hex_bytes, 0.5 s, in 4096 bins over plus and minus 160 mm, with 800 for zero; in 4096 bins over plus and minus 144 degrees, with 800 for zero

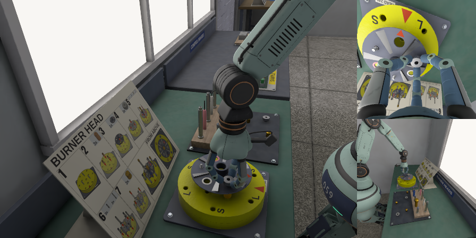R 102 480 508, 0 100 1, -53 0 -85, 22, tips 0 -18 146, 16 9 147, -16 10 146. Base. Camera 1448, -3 51 86, 100 5 0

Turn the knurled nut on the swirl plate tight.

8067FB8047FE801B85F35800800800800800800800800800800800800
